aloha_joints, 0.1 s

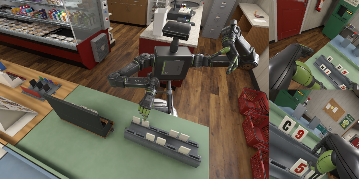R joints 82 50 -75 125 23 -101 83, 534 -236 116, 46 -19 -87, 80 -34 50, 11, tips 15 28 124, 15 66 125, 6 43 74, -10 40 66, -21 40 59. L joints 119 52 -50 120 89 -99 126, 377 145 398, 41 -73 -55, -83 -55 10, 96, tips 15 12 123, 21 -106 124, 4 -106 125, -13 -107 122, -28 -104 102. Torso joints 307. Base. Camera 959 -305 787, -70 0 -71, -1 100 0
[2.080, 0.915, -0.875, 2.091, 1.551, -1.728, 2.203, 1.00, 0.015, 0.012, 0.123, 0.021, -0.106, 0.124, 0.004, -0.106, 0.125, -0.013, -0.107, 0.122, -0.028, -0.104, 0.102, 1.436, 0.870, -1.305, 2.181, 0.402, -1.762, 1.453, 0.12, 0.015, 0.028, 0.124, 0.015, 0.066, 0.125, 0.006, 0.043, 0.074, -0.010, 0.040, 0.066, -0.021, 0.040, 0.059, 0.307, 0.000, 0.000, 0.000]

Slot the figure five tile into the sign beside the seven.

[2.080, 0.914, -0.875, 2.091, 1.551, -1.728, 2.203, 1.00, 0.015, 0.012, 0.123, 0.021, -0.106, 0.124, 0.004, -0.106, 0.125, -0.013, -0.107, 0.122, -0.028, -0.104, 0.102, 1.424, 0.873, -1.311, 2.184, 0.389, -1.756, 1.460, 0.12, 0.015, 0.028, 0.124, 0.015, 0.065, 0.125, 0.006, 0.043, 0.074, -0.010, 0.040, 0.065, -0.021, 0.040, 0.060, 0.306, 0.000, 0.000, 0.000]
